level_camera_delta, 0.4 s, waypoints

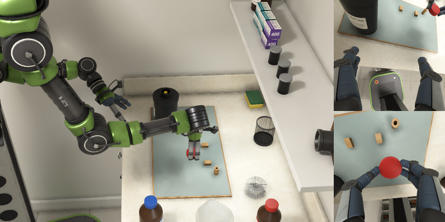R 105 1195 1173, 0 100 0, 0 0 -100, 42, tips 0 -28 144, 12 31 147, -12 30 146. L -156 1162 1342, 64 77 -7, 9 -16 -98, 126, tips 0 75 145, 12 -74 147, -12 -74 147. Base. Camera 1304, 0 65 76, 100 -1 0

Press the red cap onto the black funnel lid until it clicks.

R449414635500500500485t500534484i500468489m500468489 L500500500t500500500i500499500m500500500 B500500500
